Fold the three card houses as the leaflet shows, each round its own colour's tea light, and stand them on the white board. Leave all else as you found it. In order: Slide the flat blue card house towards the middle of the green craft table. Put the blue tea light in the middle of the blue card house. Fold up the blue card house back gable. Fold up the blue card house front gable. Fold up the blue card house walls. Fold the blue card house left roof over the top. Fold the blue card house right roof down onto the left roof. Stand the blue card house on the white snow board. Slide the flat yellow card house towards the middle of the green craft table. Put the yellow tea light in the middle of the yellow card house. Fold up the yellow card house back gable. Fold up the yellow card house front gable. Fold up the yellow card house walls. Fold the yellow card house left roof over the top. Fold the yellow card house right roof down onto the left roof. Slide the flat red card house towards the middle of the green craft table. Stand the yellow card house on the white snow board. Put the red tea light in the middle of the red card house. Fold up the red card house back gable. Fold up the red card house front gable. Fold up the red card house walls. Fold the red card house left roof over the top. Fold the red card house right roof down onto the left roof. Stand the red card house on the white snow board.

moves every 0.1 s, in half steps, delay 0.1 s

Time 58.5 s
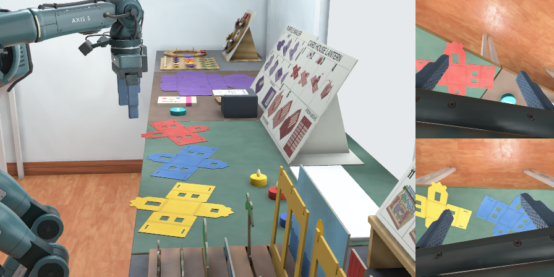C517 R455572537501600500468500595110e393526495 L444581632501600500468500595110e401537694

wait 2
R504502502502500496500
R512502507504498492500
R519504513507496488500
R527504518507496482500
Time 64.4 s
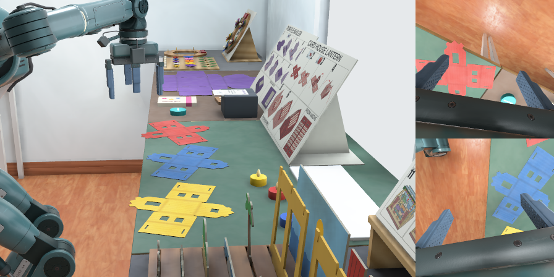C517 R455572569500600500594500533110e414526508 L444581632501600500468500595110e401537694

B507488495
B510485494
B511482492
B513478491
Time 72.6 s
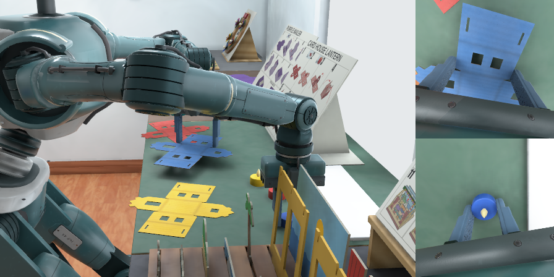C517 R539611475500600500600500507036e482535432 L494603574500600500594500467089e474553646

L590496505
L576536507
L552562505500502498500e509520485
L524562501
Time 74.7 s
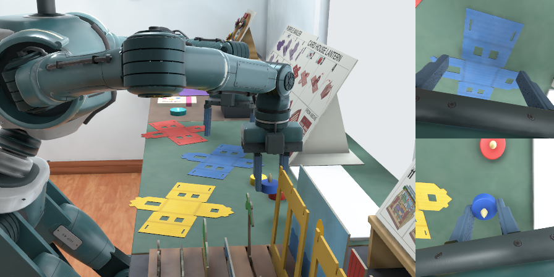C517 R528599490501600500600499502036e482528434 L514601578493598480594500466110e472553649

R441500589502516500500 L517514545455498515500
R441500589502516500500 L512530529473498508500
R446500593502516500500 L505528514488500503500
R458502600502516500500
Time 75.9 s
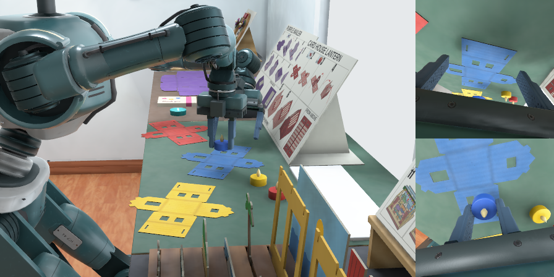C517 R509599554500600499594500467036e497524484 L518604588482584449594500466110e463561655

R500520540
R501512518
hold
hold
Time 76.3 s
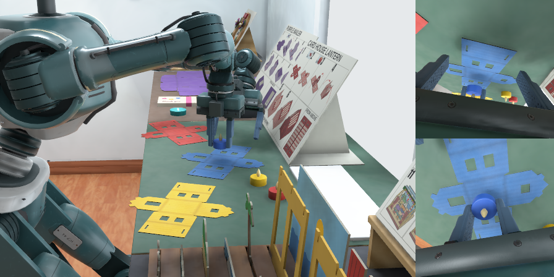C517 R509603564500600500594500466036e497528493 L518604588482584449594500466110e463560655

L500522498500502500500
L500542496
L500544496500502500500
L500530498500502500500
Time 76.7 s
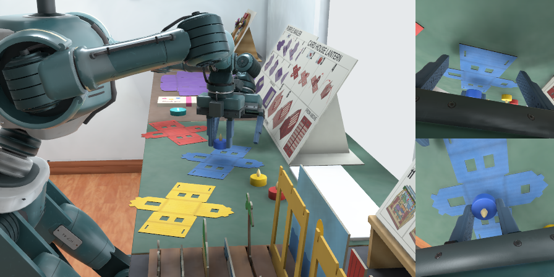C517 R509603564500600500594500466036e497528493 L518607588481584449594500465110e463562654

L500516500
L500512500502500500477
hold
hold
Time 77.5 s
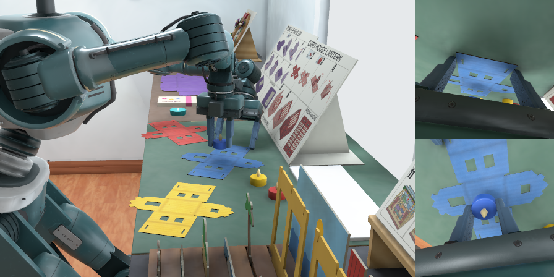C517 R508602564500600500594500466036e497528493 L518611588480584449593500464089e463564654

hold
R504520498500502500500
R506540498500504500500
R506542498500504500500
R504530498500504500512
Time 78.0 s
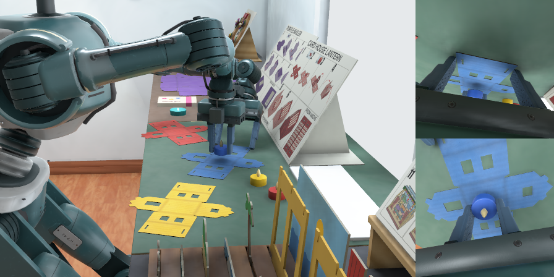C517 R509608563500600500593500464036e498530493 L518611588480584449593500464089e463564654

R502516498
hold
hold
R502498500500500500518
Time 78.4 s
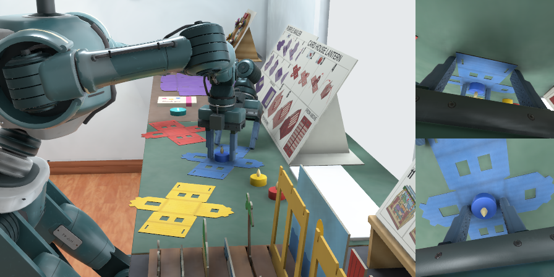C517 R509611563500600500593500463048e498532494 L518611588480584449593500464089e463564654

R502484500
R504466500500500502500 L500510498
R520448493502500506500 L500502498e500492502
R541440484503500512500 L500492498
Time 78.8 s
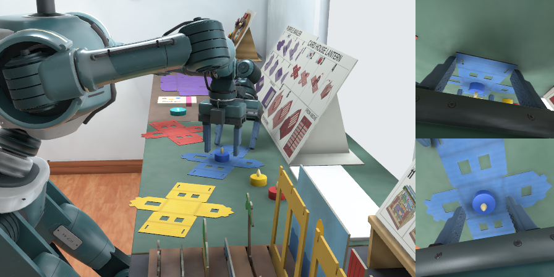C517 R510606563499600500593501463066e498530493 L518611588480584449593500464089e463564654

R566460474505500516500 L500482498
R580488469507500516500 L502480500
R578516469507500514500 L502488502
R560534475505500512500
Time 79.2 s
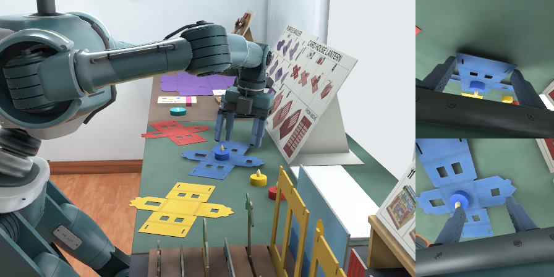C517 R522598558490599504592511463066e499532489 L518609587481584449593500464089e464562654

R533544488
R508546496
R496536502
R492522504
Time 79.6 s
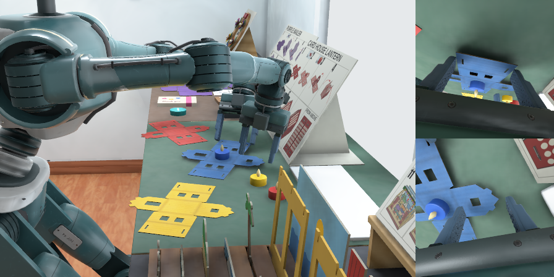C517 R530608555484598506592518464066e500539490 L518608587481584449593500464089e464561654

R484510507500500500500
R479502509
R486490505
R492480506
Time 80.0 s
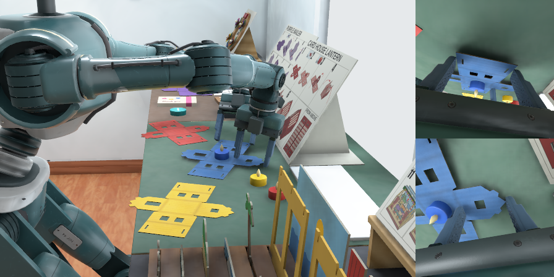C517 R527609556484599506592517464066e500540490 L517608588480584449593500464089e464561654

R492472506 L502498498
R488468507e498474502
R479464509500500500500
R471462512498500496500
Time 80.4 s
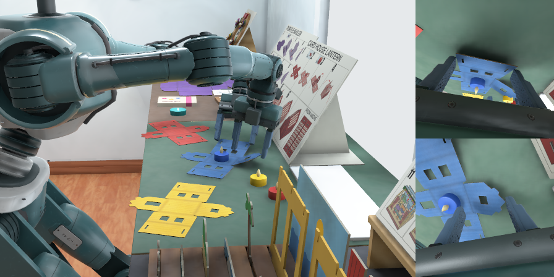C517 R526603557484599506592517463066e499537489 L517608588480584450593500464089e464562654

R461464516496500492500
R455468517497500490500
R451476519497500490500
R447482523495500488500
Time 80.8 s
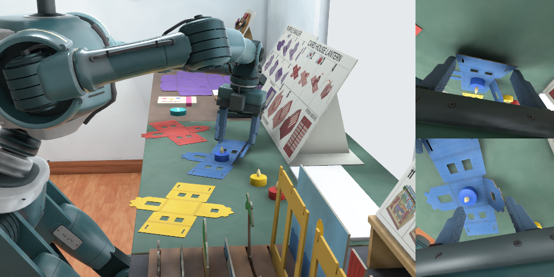C517 R517596560491600504592510463066e498529489 L518608587480584449593500464089e464562654

R440490525495498488500
R438496524495498488500
R441500523495500488500
R443502523495500488500
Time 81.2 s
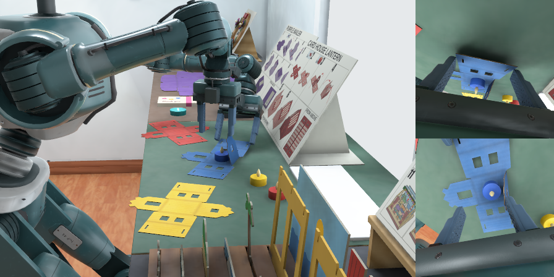C517 R504594565501600500593499463066e496522493 L518608587480584449593500464089e464562654

R440502525495500486500 L500490500
R438502524495500486500 L500482500
R449514519495500486500 L500486500
R467530512495500488500
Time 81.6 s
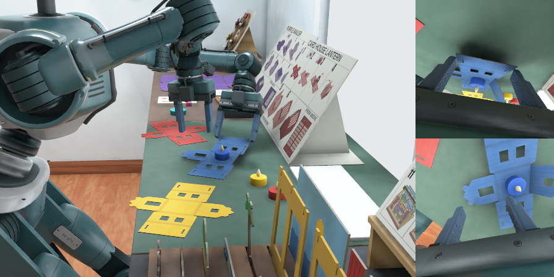C517 R493595570510599496592489463066e492517501 L518606587481584449593500464089e464561654

R484536507496500492500
R492534504
R498522500
hold
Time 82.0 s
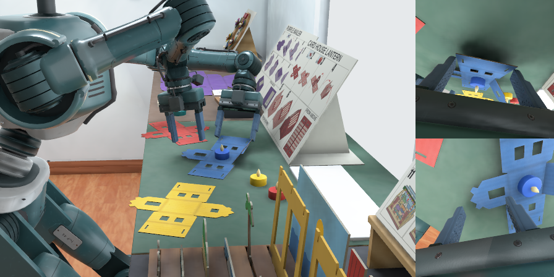C517 R489601572517598493591482464066e491518508 L518606587481584449593500464089e464561654

hold
hold
R502520498
R502540496500502500500
R504538496
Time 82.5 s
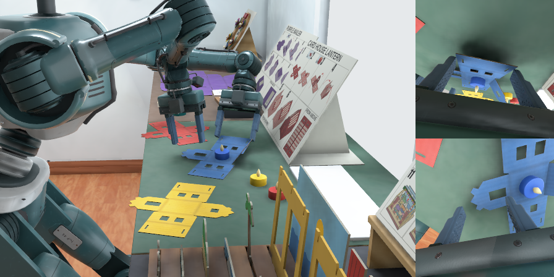C517 R489604571516598493591482464066e491519508 L518606587481584449593500464089e464561654

R508522496
R516510495
R521500491
R514488493
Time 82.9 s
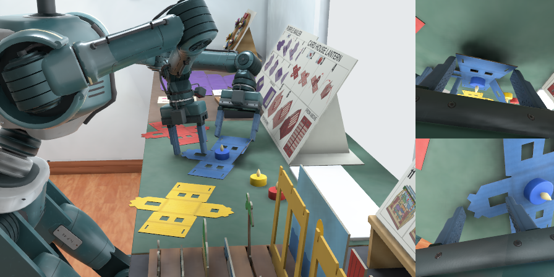C517 R491610570516598493591482463066e492523509 L518606587481584449593500464089e464561654

R510478497
R512472497
R520466493500502500540
R533462488500502500540 L496508500
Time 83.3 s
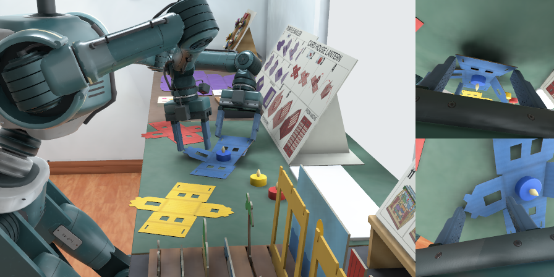C517 R493606569516599493591483463066e492521506 L518606587482584449594499465089e464561654

R545460483500500498538 L498514500
R553462479e502480470 L498520500
R560468475e502486470 L498522500
R564478474e506498472 L498522500
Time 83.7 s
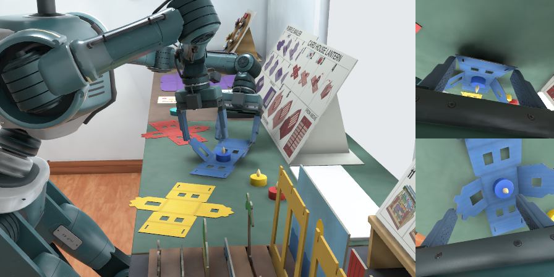C517 R499599567516599494591483463095e493517500 L518607587481584449594500465089e464562654

R564488474e508504474 L500518500
R562498476500500502500
R553512477502500504500
R529526486508500504500 L500502502
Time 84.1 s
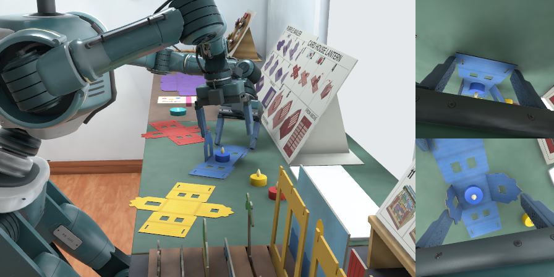C517 R514595561515599494591483463110e494518494 L518611587481584449593500464089e464563654

R498538494516500505500
R472542496524498505500
R458542496530498506468
R456538491532498504500
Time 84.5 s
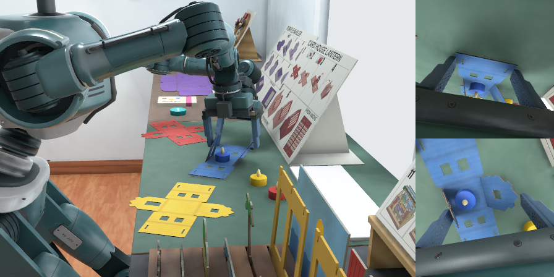C517 R515602558511599504592491462110e497523487 L518611587481584449593500464089e464563654

R461534490530498502500 L500502500502500498500
R475520490522500497500 L500500500514500495500
R484512493512500497482 L500498498529500490500
R492506496 L500496498535500486500
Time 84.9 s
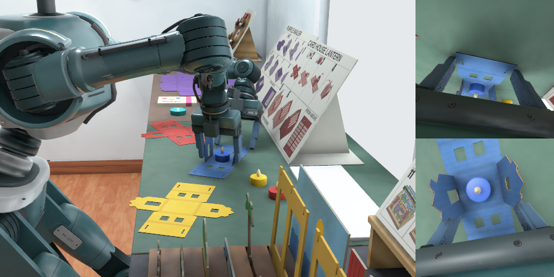C517 R508608557510597524593500462083e498527475 L518611587481585450593500464089e464562654

R498504498 L498494498535502486500
L498494496535502488500
R502502500 L498494496533500490500
R500502500 L500496498520500493500
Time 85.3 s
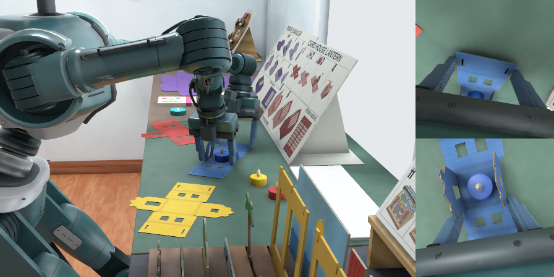C517 R507610556511596527593500462070e498528473 L518610587491597476593500464089e467558652

hold
hold
L500500500500500500500
hold
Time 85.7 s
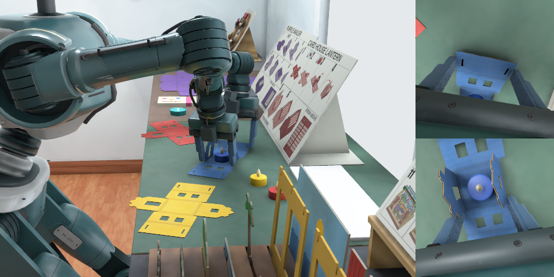C517 R507610556511596527593500462070e498528473 L518610587494599485593500464089e469557650

R500500500500500500504 L500500500500500500513
R500502500
hold
R500504500
R502504500 L500498502502500500500
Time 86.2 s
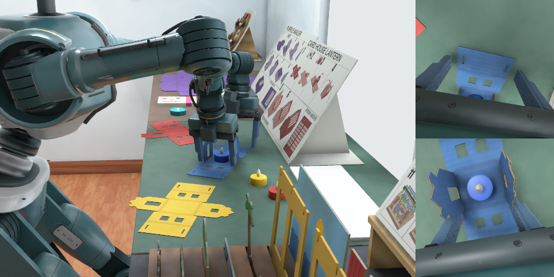C517 R507610556511596527593500462074e498528473 L518610587494599485593500464102e469557650

R500508500 L505492516508500496500e500482504
R500512500 L512484531512500495460e500480504
R500516500 L516486539514500495460e498482506
R500518500 L514494539514500495460e498490504
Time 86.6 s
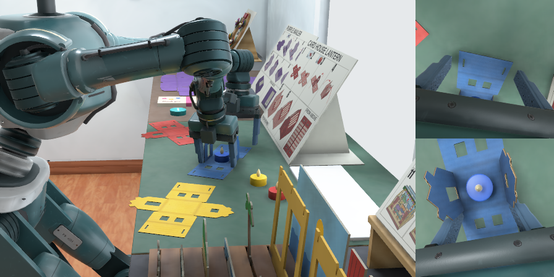C517 R507611556511596527593500462074e498529474 L518609589496599489593500464102e469554651

R500520500 L512502531512500495460
L509508519508500496460
L506508508506500498461
hold
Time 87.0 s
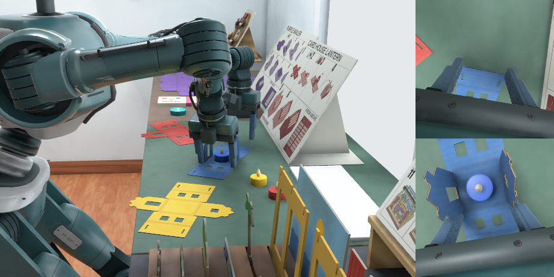C517 R507611556511596527593500462074e498529473 L521607596500600498593500464069e469553651

hold
hold
hold
hold
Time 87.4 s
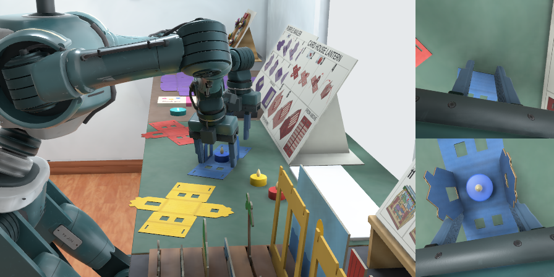C517 R507611556511596527593500462074e498529473 L521608597500600500593500464034e469553651

hold
hold
L502504502
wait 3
L502514500502500500500
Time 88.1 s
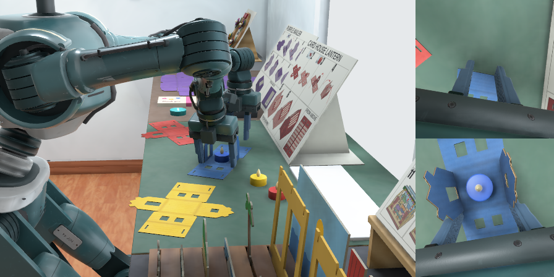C517 R507611556511596527593500462074e498529473 L521608597500600500593500464034e469553651

L500528498506500498500
L500528496
L500518496
L496510492
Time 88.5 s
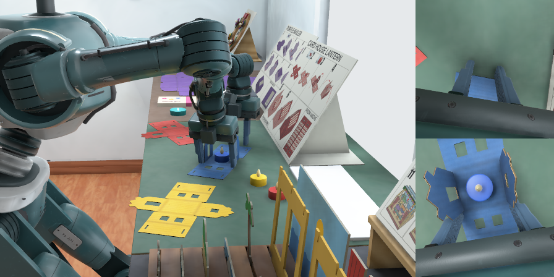C517 R507611556511596527593500462074e498529473 L521612596501600503593500464034e470554650

L493508484
L491508477
L493506480
L495502484
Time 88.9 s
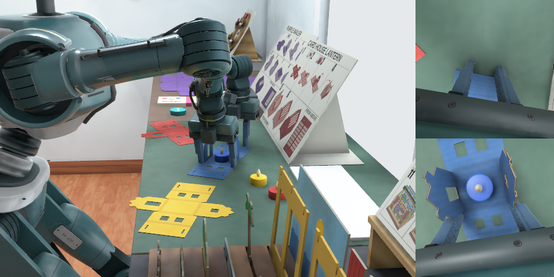C517 R507611556511596527593500462074e498529473 L521613594502600504594500465034e470555649

L493496484494502504500
L493490482490502505500
L491484477486502505500
L492482473484500507500
